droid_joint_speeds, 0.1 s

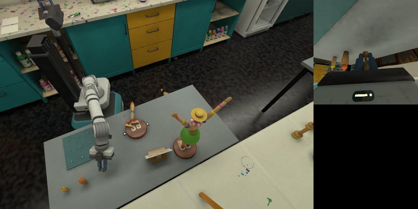R joints 70 51 27 -21 68 33, 272 -787 781, -12 -62 -77, 98 -19 0, 16. Torso joints 55. Base. Camera 525 -1020 1662, 7 57 -82, 99 -11 1

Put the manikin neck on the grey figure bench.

[0.04, 0.09, -0.02, -0.04, -0.08, 0.02, 1.00, 0.000, 0.000, 0.000, 0.00]
